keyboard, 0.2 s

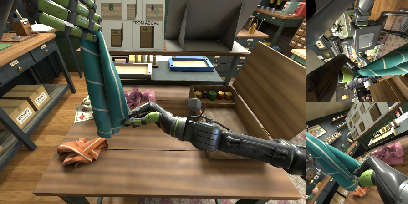R -72 313 292, -98 16 -16, -16 0 99, 0, tips 15 37 125, 21 50 125, 5 49 126, -12 47 122, -28 49 109. L -120 74 298, 85 53 8, -10 1 100, 0, tips 12 -48 124, 22 -53 126, 1 -50 127, -13 -47 122, -28 -49 109. Base. Head 0 40. Camera 538, 1 65 76, 100 -1 0

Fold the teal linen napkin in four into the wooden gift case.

R> d20 r10 w10 i1 l5 L> a2 f3 w9 k2 q3 j1
